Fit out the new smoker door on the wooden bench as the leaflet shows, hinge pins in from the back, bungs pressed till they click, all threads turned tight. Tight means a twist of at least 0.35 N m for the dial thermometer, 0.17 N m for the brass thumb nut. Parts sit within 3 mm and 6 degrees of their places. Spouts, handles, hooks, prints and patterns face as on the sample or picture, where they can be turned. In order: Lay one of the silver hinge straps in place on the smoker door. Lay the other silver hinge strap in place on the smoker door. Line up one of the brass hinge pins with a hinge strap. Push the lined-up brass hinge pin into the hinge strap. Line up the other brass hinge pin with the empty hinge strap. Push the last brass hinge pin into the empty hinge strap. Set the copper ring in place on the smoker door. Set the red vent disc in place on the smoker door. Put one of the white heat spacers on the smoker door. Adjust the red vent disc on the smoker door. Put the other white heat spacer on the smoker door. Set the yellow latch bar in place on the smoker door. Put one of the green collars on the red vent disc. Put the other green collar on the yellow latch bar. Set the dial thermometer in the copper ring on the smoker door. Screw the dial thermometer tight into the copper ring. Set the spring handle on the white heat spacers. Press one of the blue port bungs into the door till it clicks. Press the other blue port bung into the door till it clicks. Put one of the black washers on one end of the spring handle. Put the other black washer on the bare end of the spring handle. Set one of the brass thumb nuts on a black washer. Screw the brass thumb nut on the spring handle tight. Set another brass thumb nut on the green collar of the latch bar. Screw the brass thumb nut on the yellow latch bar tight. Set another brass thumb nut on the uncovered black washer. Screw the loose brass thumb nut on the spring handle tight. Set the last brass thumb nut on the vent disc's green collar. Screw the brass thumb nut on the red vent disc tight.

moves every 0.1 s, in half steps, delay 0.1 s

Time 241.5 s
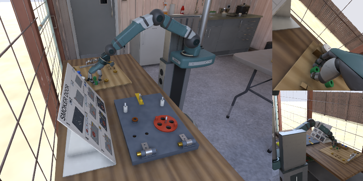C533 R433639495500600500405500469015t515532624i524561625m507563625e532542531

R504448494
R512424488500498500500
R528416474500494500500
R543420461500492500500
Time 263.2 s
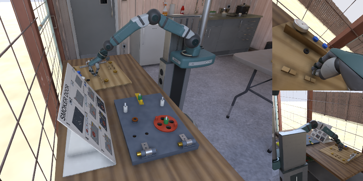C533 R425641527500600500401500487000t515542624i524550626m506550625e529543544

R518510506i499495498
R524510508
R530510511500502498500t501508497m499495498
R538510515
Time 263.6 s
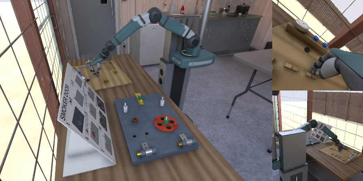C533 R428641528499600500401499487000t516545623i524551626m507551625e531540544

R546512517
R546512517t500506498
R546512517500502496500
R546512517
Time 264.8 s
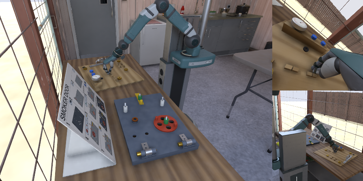C533 R450641535499600500400499490000t516547623i525552626m506551626e541526548

hold
hold
R506502504500500498500
R502490502t500505498m500495497
R498478500t500499500i499499499m500501499
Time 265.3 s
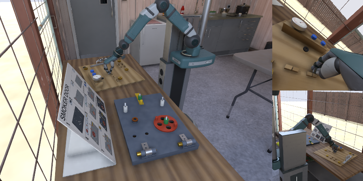C533 R451640535499600500400499491000t516546623i525552626m506551626e541525548

R494466500t500489501i500510500m500511500
R494452500t500481501i501516500m500518501
R498436500i500516500m500516500
R500420500
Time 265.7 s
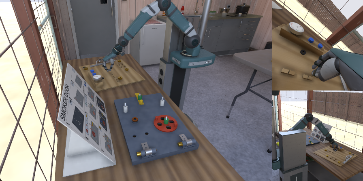C533 R450633535500600500400500491009t516536624i525559626m506560625e544522548

R500414500t500495500
R500420500m500501500
R500432500
R500452500
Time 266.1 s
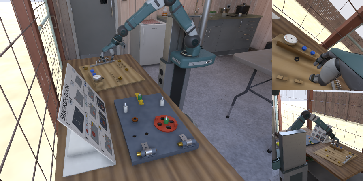C533 R450614535500600500400500491029t516525624i524569626m506569625e554514549

R500472500
R498488500
hold
hold
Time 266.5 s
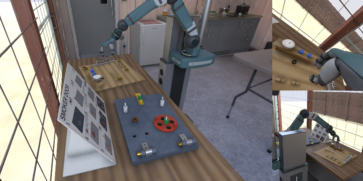C533 R450608535500600500400500491030t516524624i524569626m506569625e555513549

hold
R494498484500496500500t500494500i500506500m500506500
R487500464500494500500t500482500i500518500m500518500
R475512436500490500500
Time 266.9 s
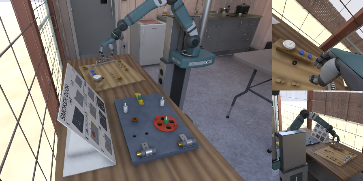C533 R449608533500600500401500489036t515521624i524572626m506572625e555514549

R465522413500486500500m500511500
R464528403500484500500
R464526401500486500500
R466520405500486502500
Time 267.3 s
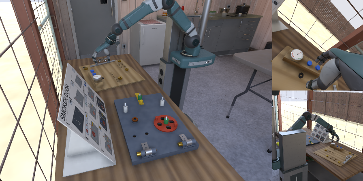C533 R440613512501600500403501477065t515507624i524587626m506587625e545523540

R471514415500488502500
R479506440498492502500
R487502462498496500500
R494500480
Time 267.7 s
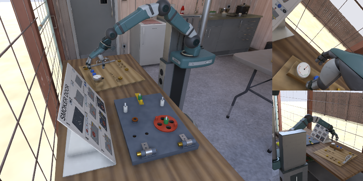C533 R435615498500600500404500471066t515506624i524587626m506587625e540530534

R500500494
hold
hold
R500500500
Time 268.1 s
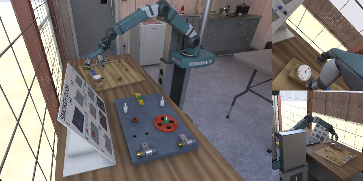C533 R435615498500600500404500471066t515506624i524587626m506587625e540530534

hold
R502508496500498500500
R504524490
R504544486500498500500
R502556484500498500500
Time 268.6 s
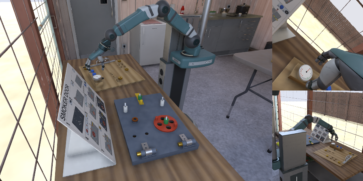C533 R436619496500600500405500470066t515506624i524587626m506587625e539532533

R504554488500498500500
R502536494
R502518498
R500506500
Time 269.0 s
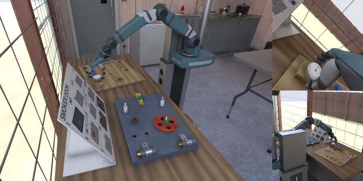C533 R436628494500600500405500469066t515506624i524587626m506587625e537535531

R500502500
hold
Rt500506500i500496500m500495500
hold
Rt500506500i500496500m500495500
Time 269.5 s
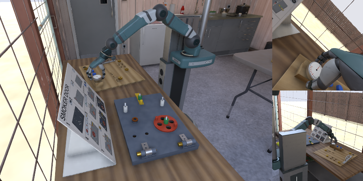C533 R436629494500600500405500469061t516509624i524585626m506584625e536535531

Rt500505500i500496500m500495500
Rt500504500i500495500m500495500
Rt499499500i500495500m501500500
Rt499500500i499500500m500499500
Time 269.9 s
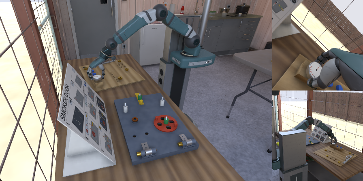C533 R436629494500600500405500469053t516513624i524580626m506580625e536535531

Rt500507499i499498499m500497499
Rt501513499i499496499m500494499
Rt501517498i499493499m500492498
hold
Rt501516498i499491499m500491498
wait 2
R500490500
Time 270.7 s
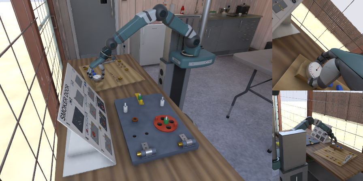C533 R436629494500600500405500469050t515514624i524579625m506580625e536535531

R502474500
R502450498
R506428496500498500500
R520418482500496500500
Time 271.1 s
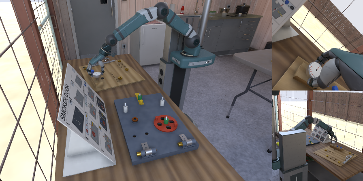C533 R437620494500600500405500468050t515514624i524579625m506579625e539531532

R537420463500492500500
R557448443500488500500
R571480429500484500500
R575496423500482500500
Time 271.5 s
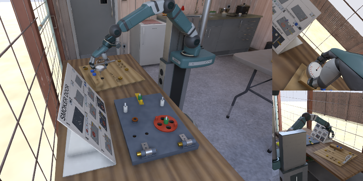C533 R448608482500600500408500460050t515514624i524579625m506579625e548523530

R575498419500482500500
R572498413500482500500
R566498409500482498500
R560500405500482498500
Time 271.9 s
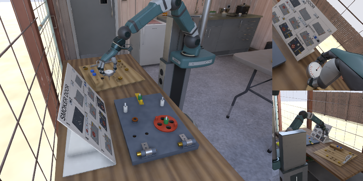C533 R462608467500600500414500449050t515514624i524579625m506579625e554520526

R556500401500482500500
R554500401500482500500
R554498399500482500500
R554498399500482500500
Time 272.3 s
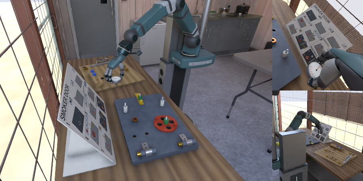C533 R475608443500600500423500436050t515514624i524579625m506579625e558522516

R552500401498482500500
R552504401498484500500
R552508403498484500500i500492500m499491499
R552518403500484500500
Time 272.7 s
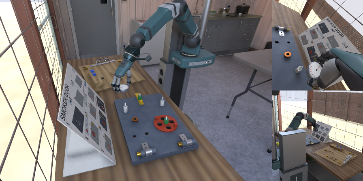C533 R484609424500600500431500428050t515514624i524579625m506579625e559526509

R552526407500484500500
R547532415500486500500
R541532425498488500500
R529526446498492500500
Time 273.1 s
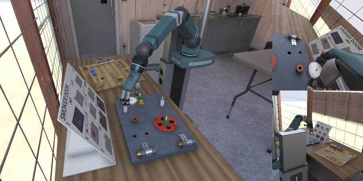C533 R496616402500600501441501420050t515514624i524579626m506579626e560538496

R519516468498496500500
R510506486
R504502496
hold
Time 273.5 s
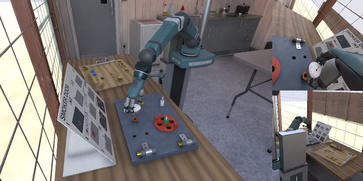C533 R498619398500600500442500418050t516514624i524579626m506579626e561541493

hold
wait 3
R500496502
hold
hold
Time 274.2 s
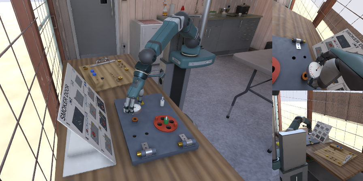C533 R498618398500600500442500419050t516514624i524579626m506579626e561541493

R500500500
hold
R500504500
R502512500
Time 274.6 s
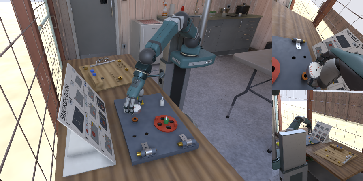C533 R498619398500600500442500419050t516514624i524579626m506579626e561541493

R502516500
R500516500
R500512502
R500510502
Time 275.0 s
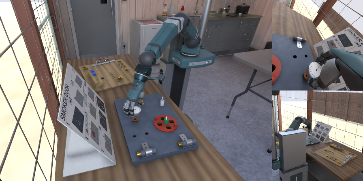C533 R498622398500600500442500418050t516514624i524579626m506579626e560542493

R500506500
hold
hold
hold
R500512502
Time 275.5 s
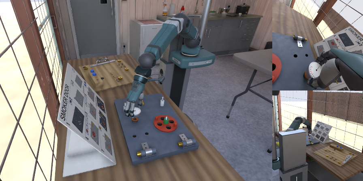C533 R498624398500600500442500418050t516514624i524579626m506579626e560543492

R500524502
R500524502
R502516500
hold
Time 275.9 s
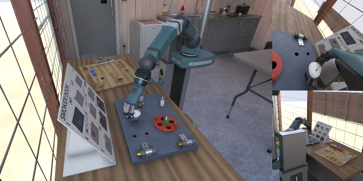C533 R498628399500600500442500419050t516514624i524579626m506579626e559544492

R500500500
Ri499492499
hold
R502498502t500512499i499494499m500493498
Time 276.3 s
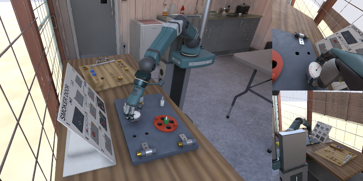C533 R498629398500600500442500419050t515515624i524579626m506580626e559545492

Rt500504500i500498500m500498500
Rt500499500i500501500m500501500
Rt500497500i500503500m500503500
Rt500495500i500505500m500505500
R500500500t500494500i500506500m500505500
Rt500496500i500503500m501503500
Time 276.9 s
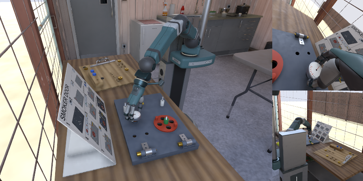C533 R498629399500600500442500419061t515510625i524585626m506585626e559544492

Rm501500499
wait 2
R500498500
R500490500496500504500
R500480500492500506500i499499499
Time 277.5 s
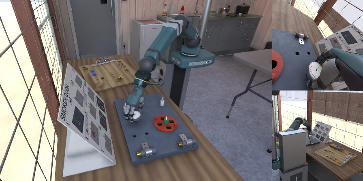C533 R498629398500600499442499418063t515508624i524586626m507585625e560543492

R500478500486500512500
R500482500480500514500t500501500
R500486500484500512500
R500492500490500508500
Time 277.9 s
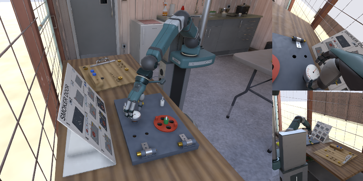C533 R498624398491599488443485419062t515508624i523585625m507585625e562538495

R500498500
hold
hold
R500506498
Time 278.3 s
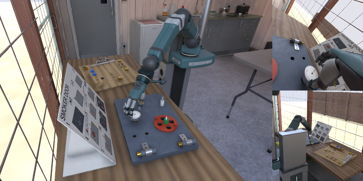C533 R498624398489598485443481420062t515508624i523585625m507585625e562537495

R500512492
R510508476500496500500
R519504462500494500500
R513504452500494500500
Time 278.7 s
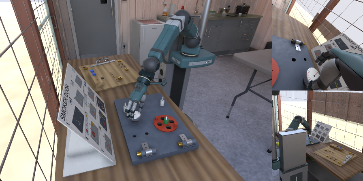C533 R500625394490598485445482418065t514505624i523585625m507585625e562540493

R499504450t501504500
R481504454t500505500
R469502463498500502500t498506500
R456502479498502502500
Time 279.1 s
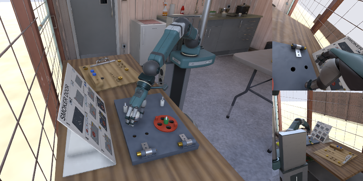C533 R498625385490598485446482418063t519507624i523585625m507585625e561547489

R450502495498506502500t495503500
R452502513498506500500t494500500
R460502527500506500500t494498500
R471502538500506500500
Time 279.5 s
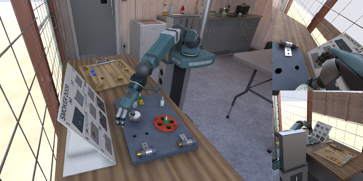C533 R487625386489598485442481420056t515514624i523585625m507585625e556556488

R485500546500506500500t496495500
R503500550t498493500
R519498544t500493500
R535500533500498500500t502494500
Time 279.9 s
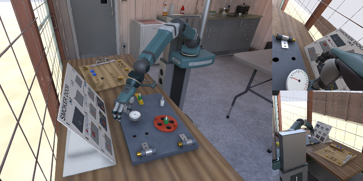C533 R487625396488598485440481422060t511510624i523585625m507585625e557545493

R544500519500496500500t504495500
R548500501500494500500t505496500
R546500485500494500500t506498500
R539502471500494500500t506501500
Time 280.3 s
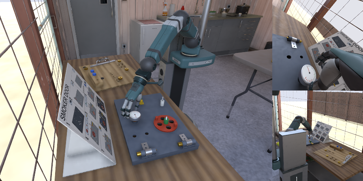C533 R497625397489598484443481420067t513504624i523585625m507585625e561539494

R529500458500494500500t505503500
R511500452500494500500t504505500
R495502452t502506501
R479500458t500506501
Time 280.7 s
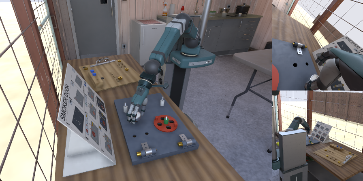C533 R500625387489598484447481418065t519505624i523585625m507585625e562545490

R467500467500502500500t498505501
R456500483500504500500t496504500
R452502499500506500500t495502500
R454500517500506500500t494500499
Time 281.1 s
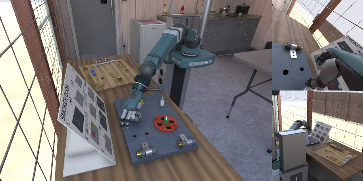C533 R492625383490598485445481419059t520511625i523585625m507585625e559554487

R461500531500506502500t494498499
R475500544498506502500
R491500548500506500500t496494500
R509500548t498493500
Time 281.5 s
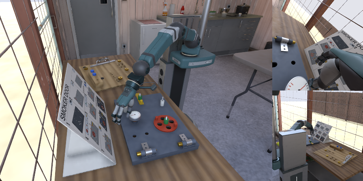C533 R485626390488598484441481422056t513514624i523585625m507585625e555553490

R525498542t500492500
R537500531500498500500t502492500
R546500515500496500500t504494500
R548502497500494500500t505496501
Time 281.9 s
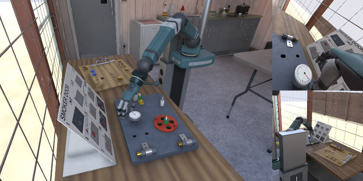C533 R492626398488598484442481421065t511506624i523585625m507585625e559540495

R544500481500494500500t506499501
R537500467500494498500t506501501
R523500456500494500500t504504500
R507502452500494500500t502505500
